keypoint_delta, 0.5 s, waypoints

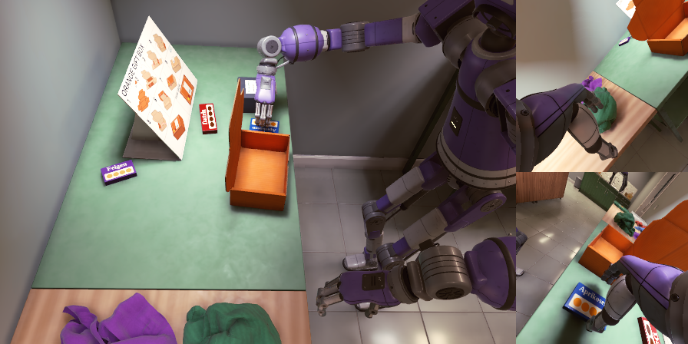R 83 903 1011, 0 100 0, -9 0 -100, 80, tips 15 -1 124, 21 94 126, 4 94 125, -12 94 122. L 224 764 295, -8 99 -12, 97 5 -23, 76, tips 15 -1 124, 21 -92 125, 4 -93 125, -12 -93 122. Base. Camera 1773, 5 77 64, 100 -6 0

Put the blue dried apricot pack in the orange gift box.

R498554500501500504499500495t500500500i500500500m500500500r500499500 L500500500504500499496500501t500499500i500500500m500500500r500500500 B500500500
